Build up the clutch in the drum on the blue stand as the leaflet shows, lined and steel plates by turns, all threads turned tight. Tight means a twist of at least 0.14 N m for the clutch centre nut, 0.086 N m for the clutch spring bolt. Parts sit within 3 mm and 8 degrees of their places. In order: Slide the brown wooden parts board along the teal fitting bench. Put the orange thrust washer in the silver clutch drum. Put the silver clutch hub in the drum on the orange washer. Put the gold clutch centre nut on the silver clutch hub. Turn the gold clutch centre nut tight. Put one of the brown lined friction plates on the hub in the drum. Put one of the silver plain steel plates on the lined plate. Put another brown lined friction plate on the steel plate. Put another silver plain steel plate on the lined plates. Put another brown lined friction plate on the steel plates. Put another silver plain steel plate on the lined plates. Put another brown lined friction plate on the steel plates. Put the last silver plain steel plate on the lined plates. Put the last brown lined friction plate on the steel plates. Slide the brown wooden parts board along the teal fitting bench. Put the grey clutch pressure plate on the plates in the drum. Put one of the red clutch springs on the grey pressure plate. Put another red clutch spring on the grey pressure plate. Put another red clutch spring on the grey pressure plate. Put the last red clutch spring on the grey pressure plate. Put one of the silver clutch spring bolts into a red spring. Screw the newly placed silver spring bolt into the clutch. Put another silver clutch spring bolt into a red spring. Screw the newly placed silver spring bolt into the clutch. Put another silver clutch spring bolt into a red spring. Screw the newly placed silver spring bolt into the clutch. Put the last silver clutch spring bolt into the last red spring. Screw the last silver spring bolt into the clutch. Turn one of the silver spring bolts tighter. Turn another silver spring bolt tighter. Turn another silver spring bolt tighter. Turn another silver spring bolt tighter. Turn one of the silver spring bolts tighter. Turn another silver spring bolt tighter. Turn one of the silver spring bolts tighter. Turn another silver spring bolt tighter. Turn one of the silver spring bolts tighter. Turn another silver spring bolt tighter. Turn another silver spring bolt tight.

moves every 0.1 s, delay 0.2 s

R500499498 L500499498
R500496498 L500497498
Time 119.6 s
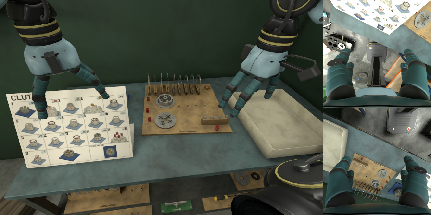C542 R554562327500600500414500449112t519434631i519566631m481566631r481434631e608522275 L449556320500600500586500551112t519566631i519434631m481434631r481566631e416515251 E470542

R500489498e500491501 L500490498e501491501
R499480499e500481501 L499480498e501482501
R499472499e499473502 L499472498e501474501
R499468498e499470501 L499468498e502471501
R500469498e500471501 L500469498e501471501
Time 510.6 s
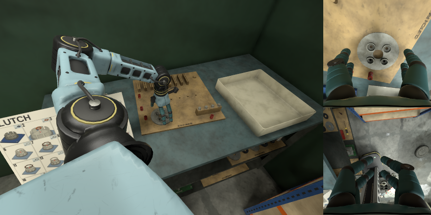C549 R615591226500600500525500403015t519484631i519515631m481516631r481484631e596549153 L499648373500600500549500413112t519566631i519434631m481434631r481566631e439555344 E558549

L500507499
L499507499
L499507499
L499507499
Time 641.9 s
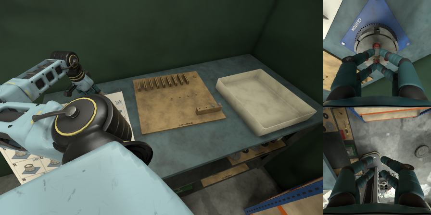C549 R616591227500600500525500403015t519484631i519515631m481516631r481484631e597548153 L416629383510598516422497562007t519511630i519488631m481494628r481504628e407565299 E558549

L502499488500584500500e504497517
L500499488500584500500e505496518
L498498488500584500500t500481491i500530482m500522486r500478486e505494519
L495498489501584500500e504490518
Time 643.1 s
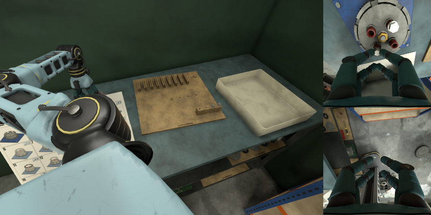C549 R616591227500600500525500403015t519484631i519515631m481516631r481484631e597548153 L413630376499598481598497480007t519511630i519488631m481494628r481504628e411559311 E558549

L494498506500577500500t500486494i500522489m500516491r500484491e497493495
L496498505500558500500t500495498i500508497m500506497r500494497
L498498503500536500500t500501500i500499500m500499500r500501500
Lt500503500i500497500m500497500r500503500
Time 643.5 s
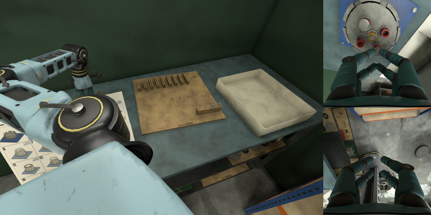C549 R616590227500600500525500403015t519484631i519515631m481516631r481484631e597548153 L410629378485598488549497413007t519512630i519488631m481494628r481504628e410556310 E558549

L499499499t500505500i500496500m500496500r500505500
hold
Lt500502500
Lt500501500i500498499m500495501r500506501
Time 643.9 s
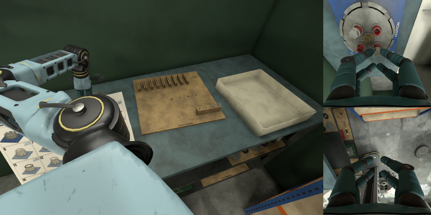C549 R616591227500600500525500403015t519484631i519515631m481516631r481484631e597549154 L410629379483598492529497404015t519516630i519484631m481490628r481508628e410556310 E558549

Li500498500m500494502r500507502
L500497499t500501500m500494502r500507502
L503488499501498500500t500501501m500495502r500505502
L510479500502493500500
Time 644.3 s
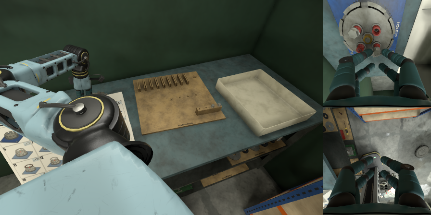C549 R616591227500600500525500403015t519484631i519515631m481516631r481484631e597549153 L409629379483598492528497404019t519517630i519482631m481486630r481514629e409556310 E558549

L530479504505481499500r500502501
L553485509508467498500e504502509
L574493515511454496500e509510519
L586499519512447495500r500501500e514511528
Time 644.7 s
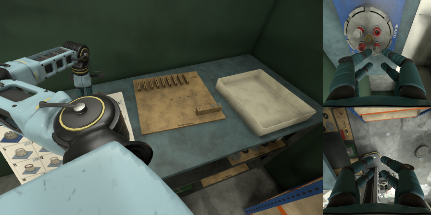C549 R616591227501600500525500403015t519484631i519515631m481516631r481484631e597549154 L414624380484598493539500408020t519518631i519482631m481482631r481517631e410555310 E558549

L591502522511443494500e519512534
L593504523510441493500e524509539
L594504523510440491500e527506540
L594504522509440490500e531502541
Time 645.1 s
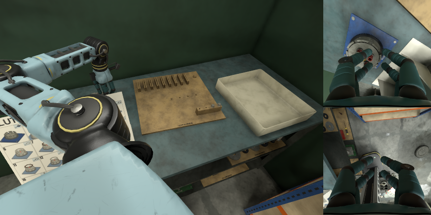C549 R615591227500600500525500403015t519484631i519515631m481516631r481484631e597548153 L440624386491600498581507442020t519518631i519482631m481482631r481518631e415558320 E558549

L594504518508440489500e534500540
L593503515506440489500
L593503511505440488500
L592503506504441487500
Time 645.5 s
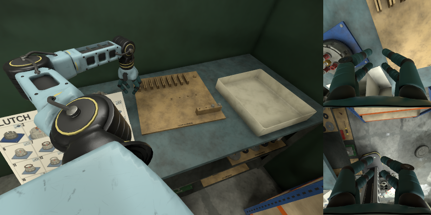C549 R615591227501600500525500403015t519484631i519515631m481516631r481484631e597548153 L469626393499600504600501502020t519518631i519482631m481482631r481518631e425559332 E558549

L591504501503441486500
L590504496502441484500
L590504491500441483500
L589504486499441482500
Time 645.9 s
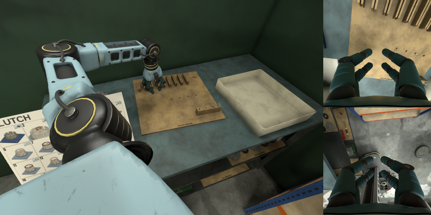C549 R615591226501600500525500403015t519484631i519515631m481516631r481484631e596549153 L497627396507599511579488561020t519518631i519482631m481482631r481519631e438555343 E558549

L589505483497442482500
L588505480496442481500
L588505479495443480500
Re500499501 L587504478494444479500e562496510
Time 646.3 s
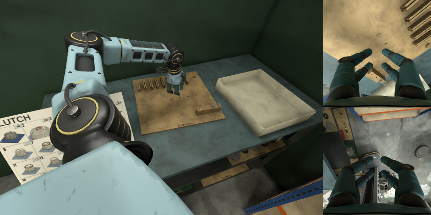C549 R615591226501600500525500403015t519484631i519515631m481516631r481484631e596549153 L525629393515597517525480595020t519518631i519482631m481482631r481519631e453552350 E558549

L582504480493447480500e562496506
L574503483493452481500
L563503487493460483500
L552502491494467485500
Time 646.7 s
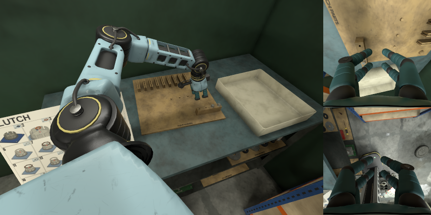C549 R615591226500600500525500403015t519484631i519515631m481516631r481484631e596548153 L551630387523595523464487592020t519518631i519482631m481482631r481519631e472551353 E558549

L535501495496478490500
L519501497498488494500
L507500499
hold
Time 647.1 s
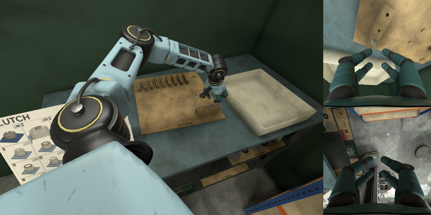C549 R615591226500600500525500403015t519484631i519515631m481516631r481484631e596548153 L567631384528593526434499575020t519518631i519482631m481482631r481519631e482552352 E558549

hold
hold
hold
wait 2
L498499500
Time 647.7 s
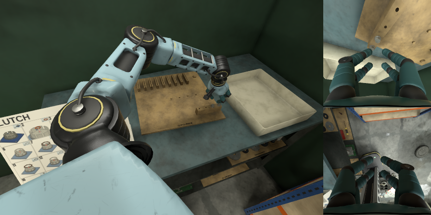C549 R615591226500600500525500403015t519484631i519515631m481516631r481484631e596548153 L568631385529592526433500574020t519518631i519482631m481482631r481519631e483552352 E558549

hold
L499499500
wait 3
L499507499
L499514499
L499520499
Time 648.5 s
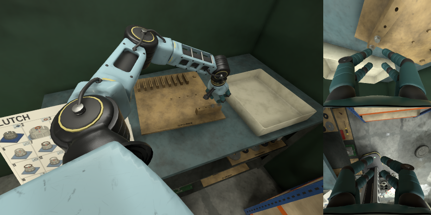C549 R615591226500600500525500403015t519484631i519515631m481516631r481484631e596548153 L568631385529592526433500574020t519518631i519482631m481482631r481519631e483552352 E558549

L499521500
L499520499
L499517499
L499512499
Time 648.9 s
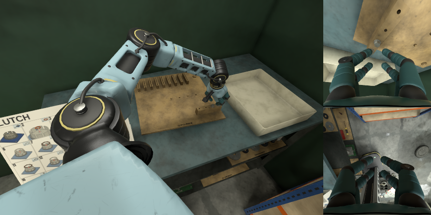C549 R615591226500600500525500403015t519484631i519515631m481516631r481484631e596548153 L568637385529592526433500574020t519518631i519482631m481482631r481519631e485555352 E558549

hold
hold
hold
hold
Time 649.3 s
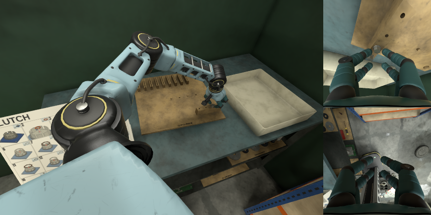C549 R615591226500600500525500403015t519484631i519515631m481516631r481484631e596548153 L568641385529592526433500574020t519518631i519482631m481482631r481519631e485556351 E558549

Lt500494500i500505500m500505500r500495500
hold
Lt500494500i500505500m500505500r500495500
Lt500494500i500505500m500505500r500495500
Lt500499500i500501500m500505500r500495500
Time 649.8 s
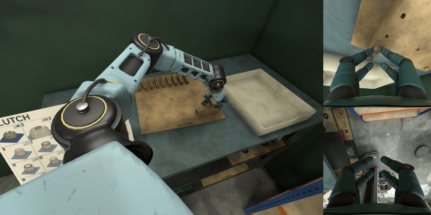C549 R615591226500600500525500403015t519484631i519515631m481516631r481484631e596548153 L568641385529592526433500574012t519513631i519485631m481485631r481515631e486556351 E558549

Lt500499499m500505500r500495500
Li500500499m500505500r500495500
Lm500505500r500495500
Lm500505500r500495500
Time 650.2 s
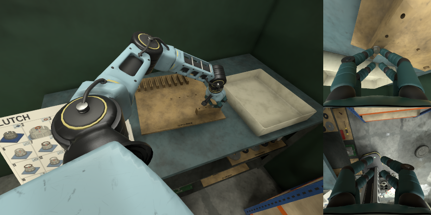C549 R615591226500600500525500403015t519484631i519515631m481516631r481484631e596548153 L568641385529592526433500574011t519513632i519486632m481490631r481510631e486556351 E558549

Lt500491497i500513495m500511495r500489495
Lt500485493i500522490m500519489r500481489
Lt500487495i500518493m500515491r500485491
Lt500486493i500518492m500516490r500484490
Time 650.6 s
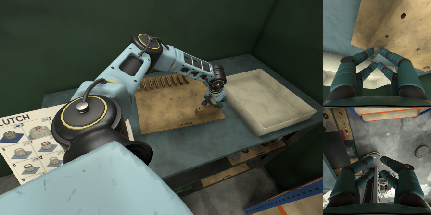C549 R615590226500600500525500403015t519484631i519515631m481516631r481484631e596548153 L568641385529592526433500574010t519513631i519486631m481494631r481506631e485556351 E558549

Lt500484492i500521490m500519488r500481488
Lt500482491i500524487m500522486r500478486
Lt500480490i500527485m500525484r500475484
Lt500478488i500530482m500528481r500472481
Lt500476486i500533479m500531477r500470478
hold
L499492498i500532479
L499480498
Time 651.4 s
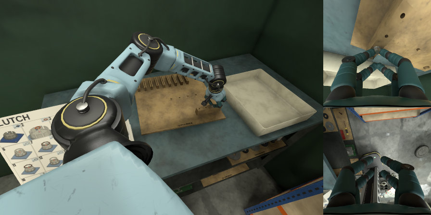C549 R615590226500600500525500403015t519484631i519515631m481516631r481484631e596548153 L568641385529592526433500574007t519512631i519489630m481495630r481505630e486556351 E558549

L494466499500498500500
L485456502499496500500t500482491i500526485m500524484r500476484
L469454506498491501500t500486494i500521489m500518489r500482489
L450457513497486502500t500484493i500524487m500522487r500479487
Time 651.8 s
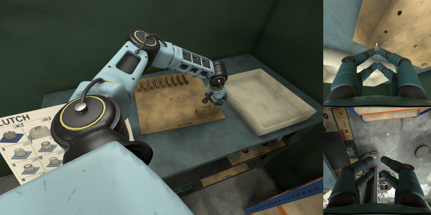C549 R615591226500600500525500403015t519484631i519515631m481516631r481484631e596548153 L567633385529592527432500573006t519511630i519488630m481495630r481505630e482553352 E558549

L434462519496481502500t500482491i500528484m500525484r500475484
L425466524496479502500t500479489i500531481m500528480r500472481
L420471527496477502500t500477487i500533478m500530477r500470478
L418476529496476502500
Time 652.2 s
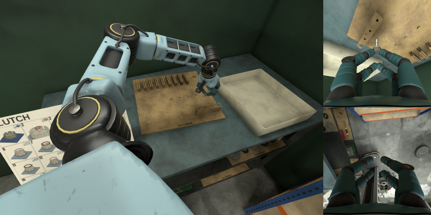C549 R615591226500600500525500403015t519484631i519515631m481516631r481484631e596548153 L550621390523593528420501560007t519511630i519488630m481495630r481505630e466550352 E558549

L416482528496475503500m500530478
L415487526497475503500t500478488
L413492522498475503500
L411496517499474503500
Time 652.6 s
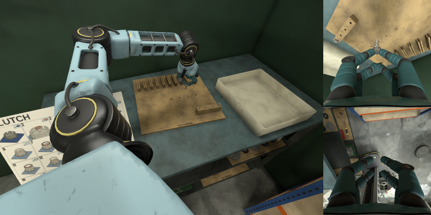C549 R615590226500600500525500403015t519484631i519515631m481516631r481484631e596548153 L525614399514595529408502539006t519511630i519488630m481495630r481505630e449551348 E558549

L409498510499474502500e452517471
L407499503500474502500
L406500495500474502500
L405502487501474502500e453522455
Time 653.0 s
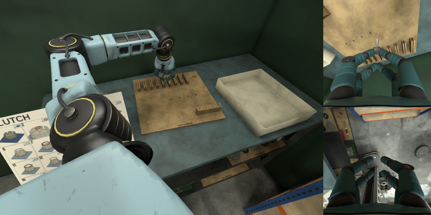C549 R615591226500600500525500403015t519484631i519515631m481516631r481484631e596548153 L497613403505595531401501513006t519511630i519488630m481495630r481505630e433556340 E558549

L403502481501474502500e454519449
L402503476502474502500e457519443
L401504472503475502500e462515440
L400505470503475502500e466513435
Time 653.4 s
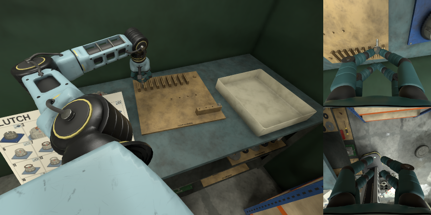C549 R615591226500600500525500403015t519484631i519515631m481516631r481484631e596548153 L468614399496595532401500486006t519511630i519488630m481495630r481505630e419562325 E558549

L402506470504475502500e472509436
L406507472504476502500e479507441
L417507477504478502500e486506451
L434505484503483502500
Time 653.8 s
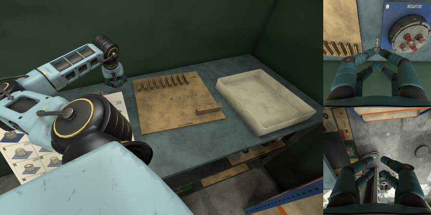C549 R615591227500600500525500403015t519484631i519515631m481516631r481484631e597548153 L439616391486593533408500461006t519511630i519488630m481495630r481505630e409566306 E558549

L454504490502488502500
L473502495t500480490i500531480m500527481r500473481
L487501497501496501500t500486494i500523487m500520488r500480488
Lt500491497i500517492m500513493r500487493
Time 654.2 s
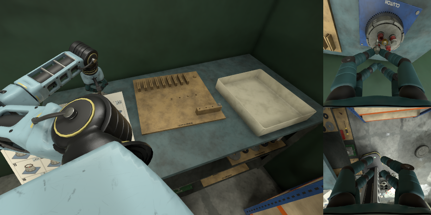C549 R616591227500600500525500403015t519484631i519515631m481516631r481484631e597548154 L422617387480592533415500448006t519511630i519488630m481495630r481505630e407567297 E558549

hold
Lt500490496
hold
hold
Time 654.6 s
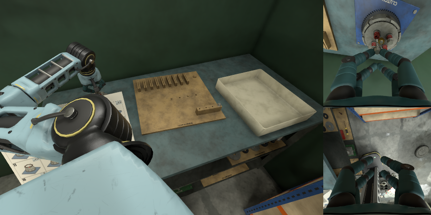C549 R616591227500600500525500403015t519484631i519515631m481516631r481484631e597548153 L420617387479592533416500446007t519512631i519488630m481495630r481506630e407567296 E558549

hold
L500500499499500501500
L501501499498500502500
L501503499
L500505499
L500506499
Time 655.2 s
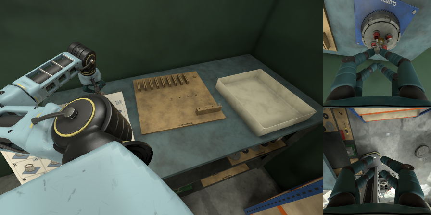C549 R616591227500600500525500403015t519484631i519515631m481516631r481484631e597548153 L421618387478592532416498446007t519512631i519488630m481495630r481506630e407567297 E558549

L499506499
L500506499
L500506499
L500507499
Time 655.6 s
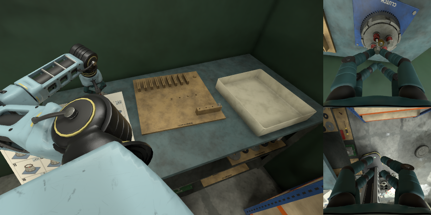C549 R616591227500600500525500403015t519484631i519515631m481516631r481484631e597548153 L421620386477592531416497446007t519512631i519488630m481495630r481506630e407567297 E558549

L499507499
L499507499
L499507499
L500506499
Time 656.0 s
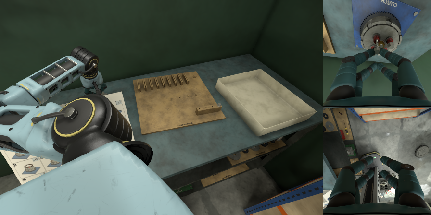C549 R616591227500600500525500403015t519484631i519515631m481516631r481484631e597548153 L421622387477592531416497446007t519512631i519488630m481495630r481506630e407567297 E558549

L500506499
L500507499
L500507499
L500507499
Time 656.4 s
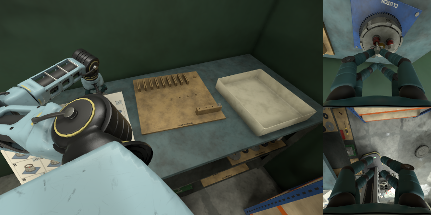C549 R616591227500600500525500403015t519484631i519515631m481516631r481484631e597548153 L421624387477592531416497446007t519512631i519488630m481495630r481506630e407568297 E558549

L500506499
L500506499
L500506499
L499505499
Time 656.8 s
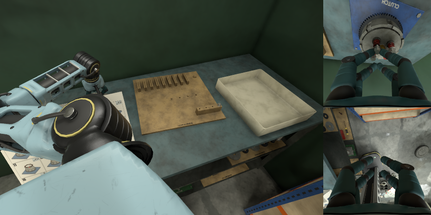C549 R616591227500600500525500403015t519484631i519515631m481516631r481484631e597548153 L421627387477592531416497446007t519512631i519488630m481495630r481506630e408568298 E558549

hold
L500499499t500486494i500521489m500518490r500482490
L499499499t500485493i500524487m500521488r500479488
hold
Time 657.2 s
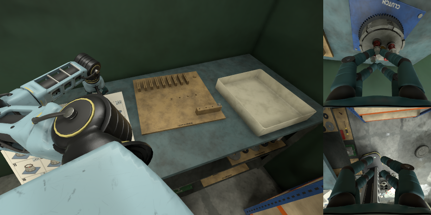C549 R615591227500600500525500403015t519484631i519515631m481516631r481484631e597548154 L421628387477592531416497446007t519512631i519488630m481495630r481506630e408568298 E558549

hold
Lr500480488
hold
L500499499500501500500t500487495i499521489m500518490r500482490
L501500499500520500500t500490496i499517492m500514493r500486493e495483493
L504500500500544500500e491454491
Re500500501 L506500499500566500500e492433495
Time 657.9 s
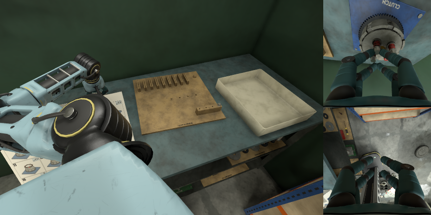C549 R615591227500600500525500403015t519484631i519515631m481516631r481484631e597548153 L421628387478592531415497447007t519512631i519488630m481495630r481505630e407567297 E558549

L507500498500577500500t500487495i499520490m500517491r500483491e497430502
L506499497501581500500t500484493i499523487m500521488r500480488e501453506
L505498497502581500500t501482491i499526485m500524485r500476485e501489505
L505498495502582500500t501479489i499529482m500527482r500474482e501517507
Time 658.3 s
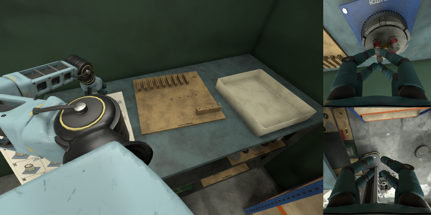C549 R616591227500600500525500403015t519484631i519515631m481516631r481484631e597548153 L424628387506593536402498521007t518512631i519489630m481495630r481506630e406549297 E558549

L504499494502583499500t501478488i499532479m500529479r500471479e503530514
Re500500501 L503499492501585498500t500477488i499534478m500530478r500470478e508529527
L502499491501585498500t500478488i499534477e512523536
L500499491501585498500i499534477e516514543
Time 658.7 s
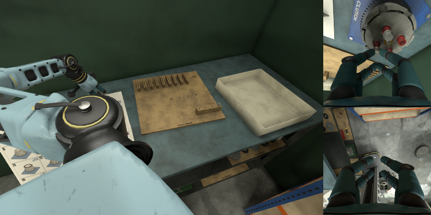C549 R615590227500600500525500403015t519484631i519515631m481516631r481484631e596548154 L426627385529593523443497582006t519511630i519489630m481495630r481505630e406554301 E558549

L498499491500584499500e520507546
L496499491500584499500e523502548
L495499492500584500500e524498545
L493499493500584500500e523495539
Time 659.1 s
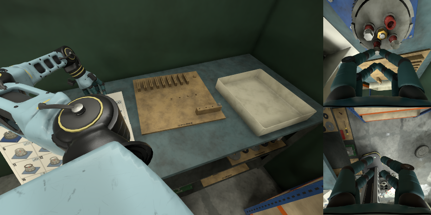C549 R615590227500600500525500403015t519484631i519515631m481516631r481484631e597548154 L426627382537592492529497596006t519511630i519489630m481495630r481505630e411558315 E558549

L492499495500584500500e521494533
L491499496499584500500e517492524
L491499498499584501500e511491515
L491499500499584501500e505490507
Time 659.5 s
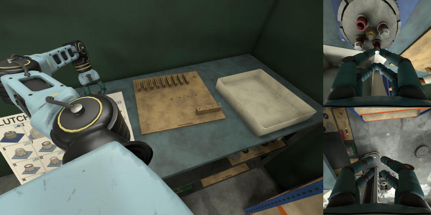C549 R615591227500600500525500403015t519484631i519515631m481516631r481484631e597548153 L424628379517593466592497538006t519511630i519489630m481495630r481505630e418556325 E558549

L491499502499584501500e499490499
L492499504499584500500e493488492
L493499505499583500500e489489485
L495499506500582500500e486488480
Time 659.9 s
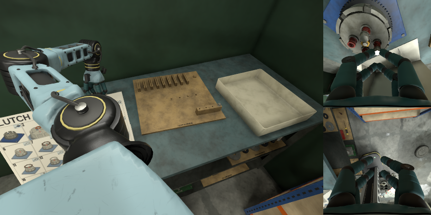C549 R615591227500600500525500403015t519484631i519515631m481516631r481484631e596548153 L421628380483592466587498451006t519511630i519489630m481495630r481505630e418553326 E558549

L497499506500579500500t500481491i499529482m500526482r500474483e484487475
L498499505500562500500t500492497i500513494m500512494r500488494e487490479
L499499503500540501500t500501500i500499500m500499500r500501500
Lt500503500i500497500m500497500r500503500
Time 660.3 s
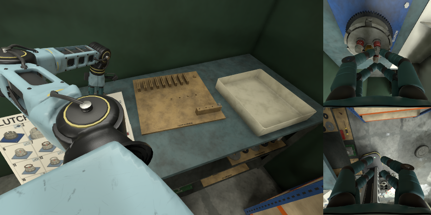C549 R615591227500600500525500403015t519484631i519515631m481516631r481484631e596548153 L419628382463592491519498402006t519511630i519489630m481495630r481505630e414549319 E558549

Lt500505500i500496500m500495500r500504500
Lt500507500i500494500m500490500r500509500
Li500494500m500490500r500509500
Lt500502501i500497501m500492501r500508501
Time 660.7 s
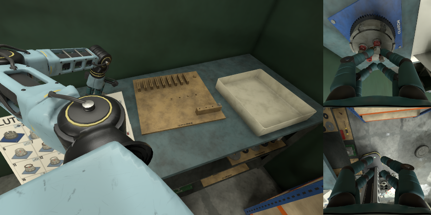C549 R615591227500600500525500403015t519484631i519515631m481516631r481484631e597548153 L419628383461592500494498400014t519515631i519485630m481491630r481509630e413549318 E558549

Lr500505501
hold
hold
L500499498m500499500
